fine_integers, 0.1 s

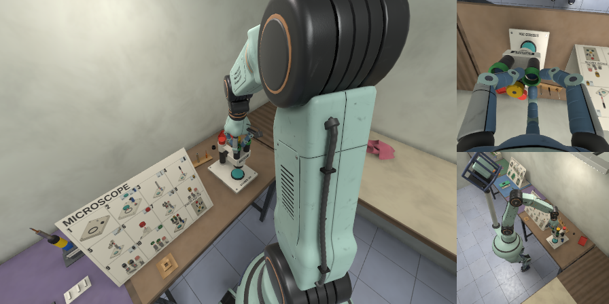R 365 -228 1059, 3 -6 -100, 43 90 -4, 30, tips 0 -24 146, 18 10 145, -20 12 146. Base. Camera 29 153 1543, 50 -49 -72, -70 -71 0
36502,-22764,105877,6887,30197,-843,2962,0,-2427,14613,1791,1048,14512,-2039,1151,14585,0,0,0

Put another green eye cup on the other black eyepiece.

36499,-22767,105495,6888,30193,-843,1446,0,-1766,14360,1710,903,14466,-1613,539,14361,2,-1,0
